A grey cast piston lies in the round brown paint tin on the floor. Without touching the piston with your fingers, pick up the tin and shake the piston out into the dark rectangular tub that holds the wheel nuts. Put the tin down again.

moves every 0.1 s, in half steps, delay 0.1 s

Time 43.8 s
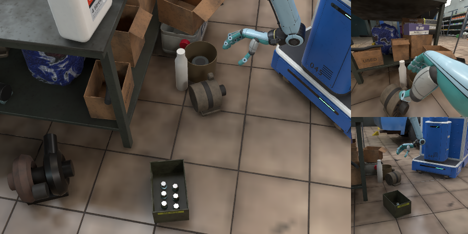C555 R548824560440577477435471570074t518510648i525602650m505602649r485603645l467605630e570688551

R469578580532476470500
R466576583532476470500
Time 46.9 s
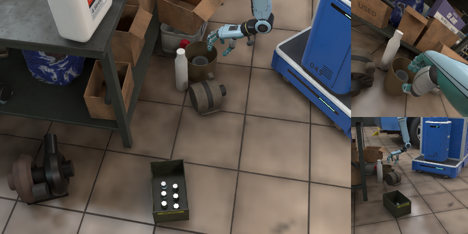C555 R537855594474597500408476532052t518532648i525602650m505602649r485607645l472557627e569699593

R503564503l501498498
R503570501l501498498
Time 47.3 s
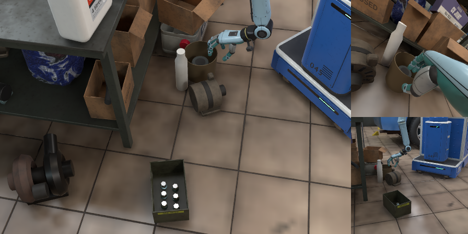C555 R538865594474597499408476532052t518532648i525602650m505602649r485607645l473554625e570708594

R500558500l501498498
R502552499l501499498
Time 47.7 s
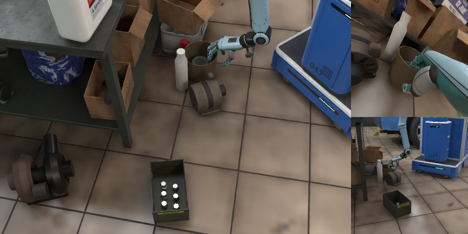C555 R538874594474597499408476532052t518532648i525602650m505602649r485607645l475552622e571717593

Rl501498497
R500508500
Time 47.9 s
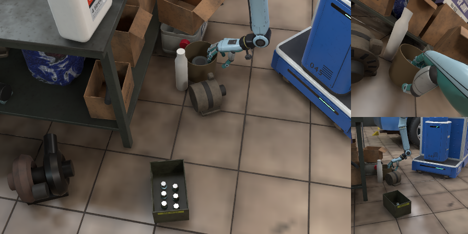C555 R537876594474597499408476532052t518532648i525602650m505602649r485607645l475550620e571720593

Rl500498498
Rl501498497
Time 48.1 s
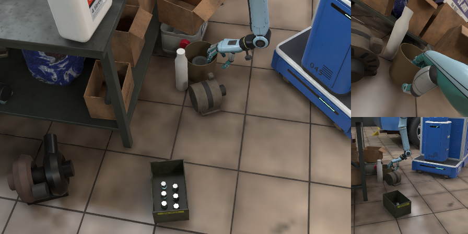C555 R538877594474597500408476532052t518532648i525602650m505602649r485607645l476549619e572721593

hold
Rt500510500i500492500m500491500r500491500l496508505
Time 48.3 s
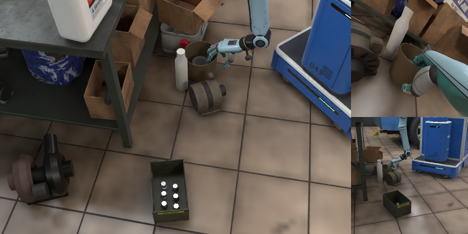C555 R538877594474597500408476532052t518532648i525602650m505602649r485607645l477548617e572722593

Rt502523495i501490501m499493502r499488500l499509505
Rt503528491i501491501m499493502r499488500l499509505
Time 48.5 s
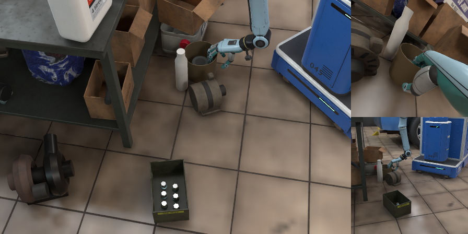C555 R538877594474597500408476532042t518538648i525598650m505597649r485602645l475553620e572722593

Rt504528488i500491500m500492500r500490500l499510504
Rt504524488i500490499m500490499r501491500l499510504
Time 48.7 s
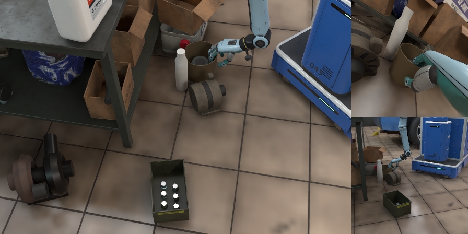C555 R538877594474597500408476532017t521557642i526592650m504594651r484594645l475558622e572722593

Rt504517491i500490499m500490499r501491500l498510504
Rt505519488i500491499m500491499r500490499l498510503
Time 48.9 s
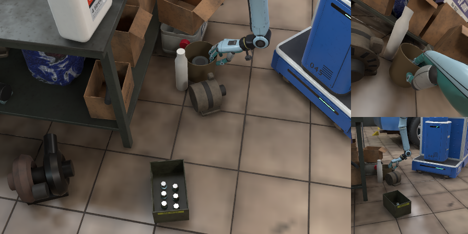C555 R538877594474597500408476532000t522567638i526585650m504586650r485592645l474565625e572722593

R498498501500500500500t505521485i499493500m501491499r500490499l498510503
Rt505522482i499492500m501491499l498510502
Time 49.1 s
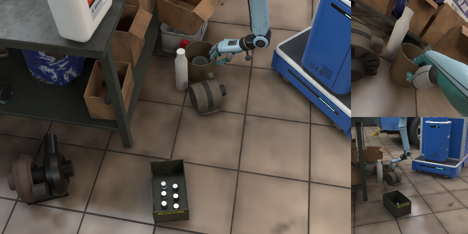C555 R538877594474597500408476531000t523569638i526582650m504584650r485591646l472572627e572722593

Rt505523481m501491498l498511502
Ri499490498l498511501
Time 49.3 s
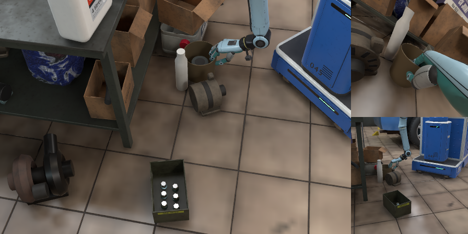C555 R537877594474597500408475531000t523570637i525582651m505584651r485591646l471578629e572722593

Rl498511500
hold
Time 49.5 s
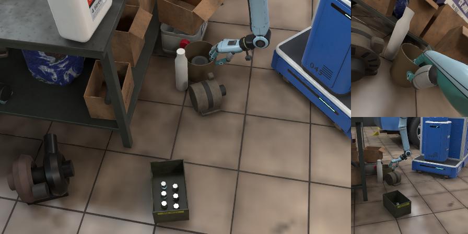C555 R537877594474597500408475530000t524570636i525582651m505584651r485591646l470584630e572722593

Rl499511500
Rl499511500
R501490502l500511499
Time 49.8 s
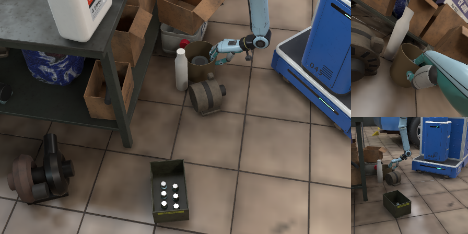C555 R538877594474597500408475531000t524571636i525583651m505584651r485591646l468586630e572722593

R501474502l501512499
R506452498
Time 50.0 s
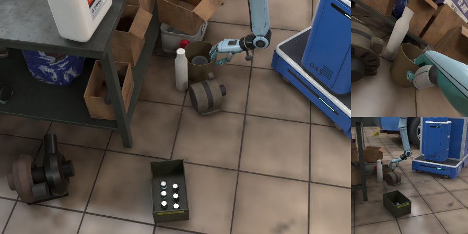C555 R538877594474597500408475531000t523571636i525583651m505585651r485592646l467588630e572722593

R511430494l502512499
R516414492
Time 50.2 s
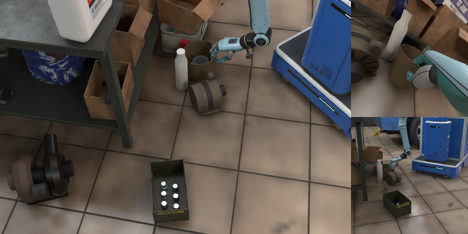C555 R538874594475597499408476532000t523570636i525583650m505584651r485591646l466589630e571719593

R516406491
R522404489
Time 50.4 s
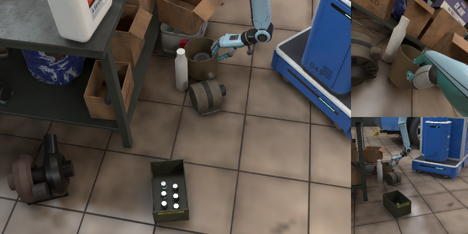C555 R540867593476597499408477532000t523570636i525582650m505584651r485591646l466589630e570712593

R522414489
R516432492
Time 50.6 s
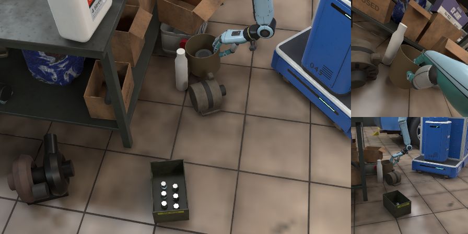C555 R542860592476597499408478532000t523570636i525582650m505584651r485591646l466589630e570705593

R509458495
hold
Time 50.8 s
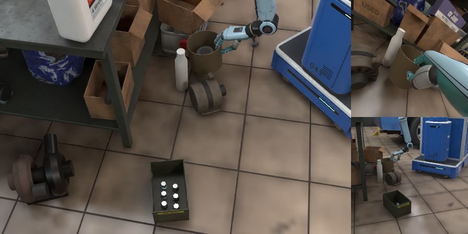C555 R543855591476597499408478532000t523570636i525582650m505584651r485591646l466589630e570700593

R502490499
hold
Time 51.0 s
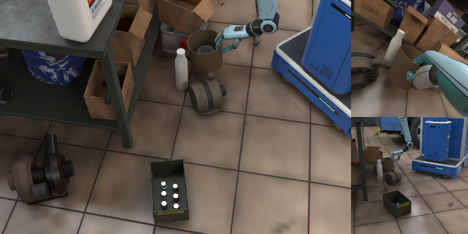C555 R543853591476597499408478532000t523570636i525582650m505584651r485591646l466589630e570698593

hold
R523476492501502504500
R546458485502506499500
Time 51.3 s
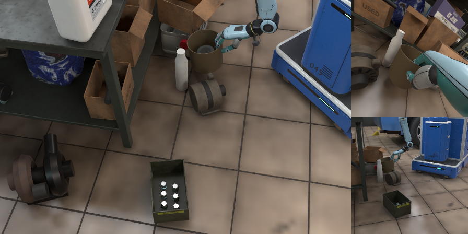C555 R543853591476597499408478532000t523570636i525582650m505584651r485591646l466589630e570698593

R577438477501512496500e497448478
R589426471502516493500e496434468
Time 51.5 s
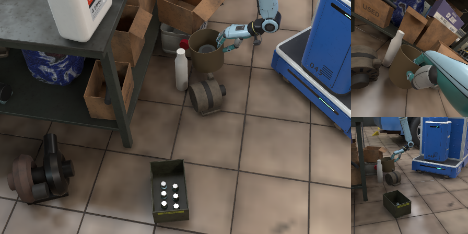C555 R546851590477597499408479533000t523570636i525582650m505584651r485591646l466589630e570695593

R592414459499518492500e493422447
R584404447497518492500
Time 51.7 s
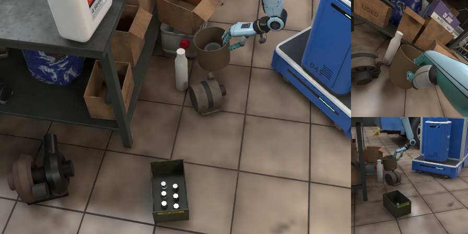C555 R553846588480598500409481537000t523570636i525582650m505584651r485591646l466589630e570690591

R555400429495516497500
R526402412492512503500
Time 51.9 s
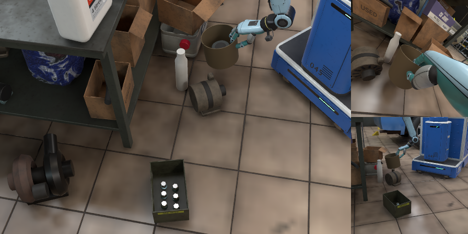C555 R560839585483599500410485542000t523570636i525582650m505584651r485591646l466589630e569683586

R495414396488506508500
R471430385485500511500
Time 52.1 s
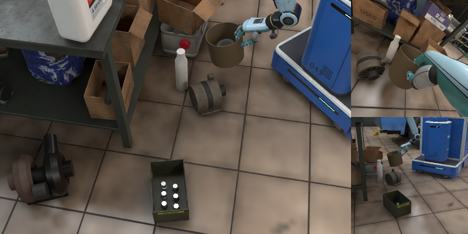C555 R564831578484599499412487546000t523570636i525582650m505584651r485591646l466589630e568676576

R456448380483496512500
R447464376482492510500
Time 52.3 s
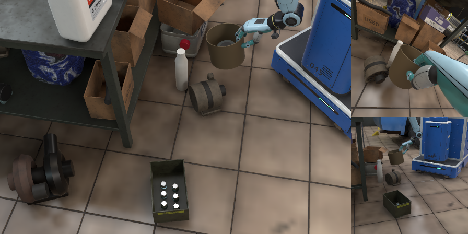C555 R562825569483598495413487547000t523570636i525582650m505583651r485591646l466589630e568670565

R445476373480490509500
R445486371479488507500
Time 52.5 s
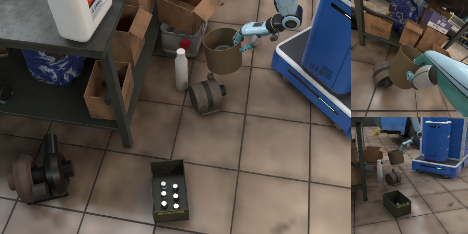C555 R558822559481598489412488547000t523570636i525582650m505584651r485591646l466589630e567667555

R445492371477488508500
R445494371477488506500
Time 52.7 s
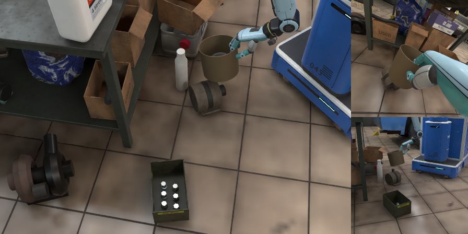C555 R554822549480597483411490545000t523570636i525583650m505584651r485591646l466589630e568665546

R447498370476490504500
R447498370474490504500
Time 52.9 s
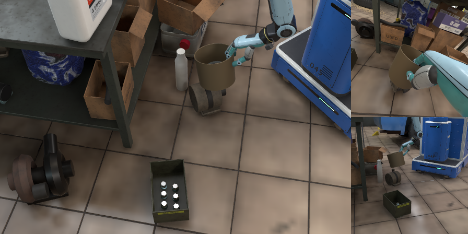C555 R549822538480595476410492542000t523570636i525583650m505584651r485591646l466589630e568664538

R447498372473490502500
R447498372472492503500
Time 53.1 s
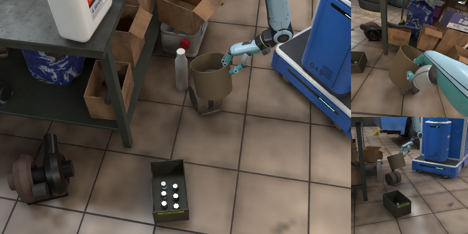C555 R545822527482593469409495541000t523571636i525583650m505584651r485591646l466589630e569664532

R447498372469492502500l502508500
R445496371466494501500l501511499
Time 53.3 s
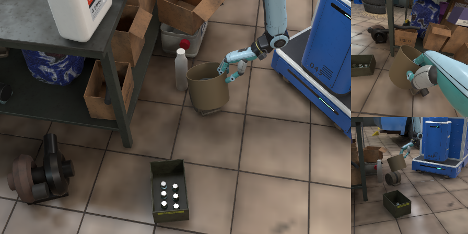C555 R541822517483591461408499539000t523571636i525583650m505584651r485591646l465589630e569664527

R444496373466494499500
R444496373463494497500l502512499
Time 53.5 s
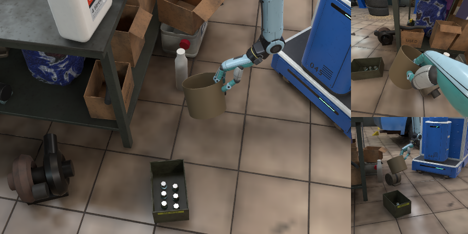C555 R537822506485587453407504537000t523571636i525583650m505584651r485591646l465588630e570665523

R442494374463496497500l503512499
R442496376461496496500l504512499
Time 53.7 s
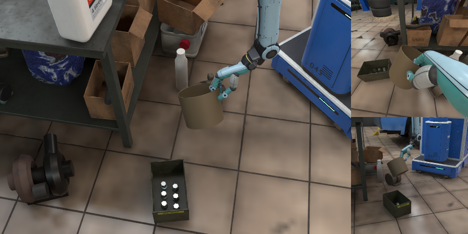C555 R532822495487582444407509535000t523571636i525583650m505584651r485591646l465588630e570666519

R442496374458496495500
R442498376458496493500
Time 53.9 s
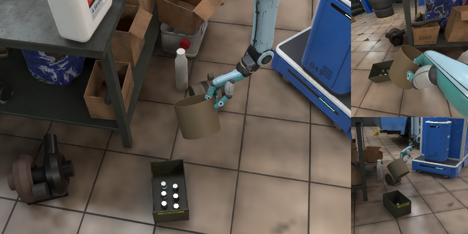C555 R528822484490576436407515533000t523571636i525583650m505584651r485591646l465589630e569668516

R442498374457496491500
R442500374456496489500
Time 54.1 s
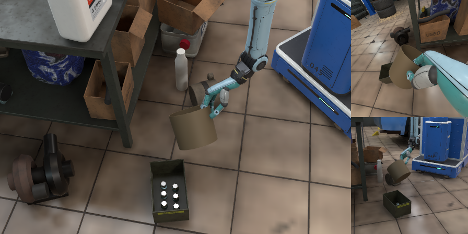C555 R524822474493568427407522530000t523571635i525583650m505584651r485591646l465589630e568671514

R442502374458498487500
R442504374458498487500
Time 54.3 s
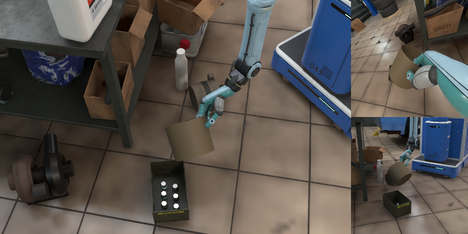C555 R520822463496559420408529526000t524572635i525584650m505584651r485591646l465589630e567675511

R443508371460498486500
R444512373460498486500
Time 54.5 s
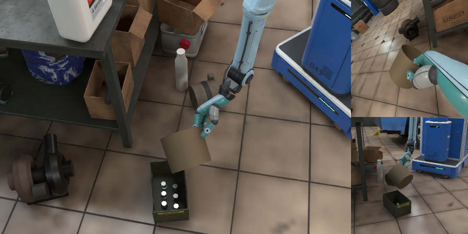C555 R515823452499550413409536521000t524573635i525584651m505585651r485592646l465589630e566680508

R445516385459498484500
R448522401456498483500
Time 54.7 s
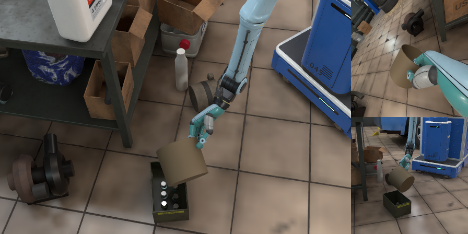C555 R511823442502540408411543516000t524573634i525585651m505585652r485592646l464589630e565686505

R455526435458498482500
R464526468461500485500
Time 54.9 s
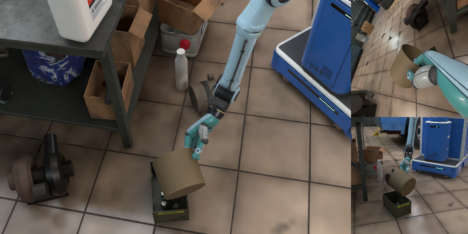C555 R507825432505529405414550511000t524574634i525585651m505586652r485592646l464589630e564694503

R474524498467500488500
R483520512472500492500
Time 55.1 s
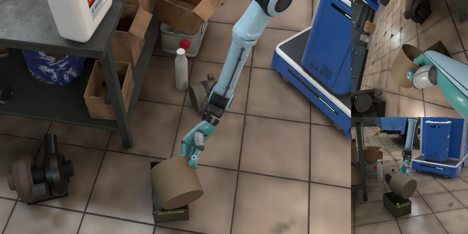C555 R505827428507519402417556505000t524574634i525586651m505586652r485592646l464589630e563701503

R490512514480500496500
hold
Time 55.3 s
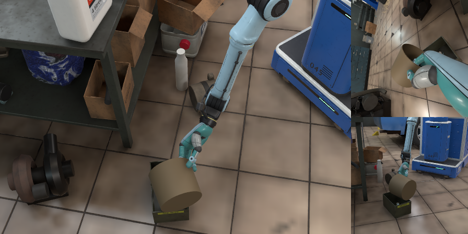C555 R503829428508511401419559500000t524575633i525587651m505587652r485593646l464589630e562707505

hold
hold
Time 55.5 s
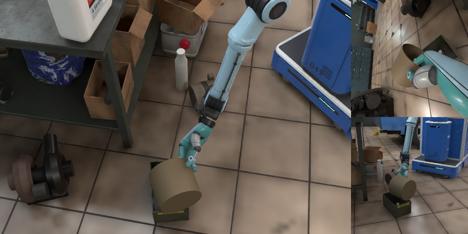C555 R503830429508507401420560498000t524575633i525587651m505587652r485593646l464588630e561709506

R499496503495500504500
R498496501493500504500
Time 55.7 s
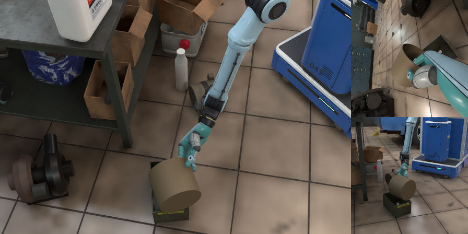C555 R503829430508507401420560498000t524575633i525587651m505587652r485593646l464588630e561710506

hold
R500496500
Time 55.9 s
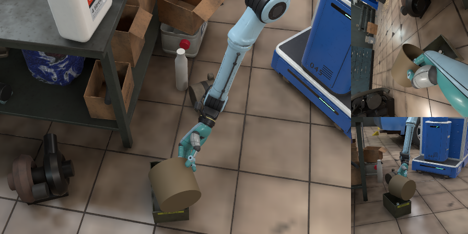C555 R502829430508506401420560498000t524575633i525587651m505587652r485593646l464588630e561710506

R500494500494500502500l503512499
hold
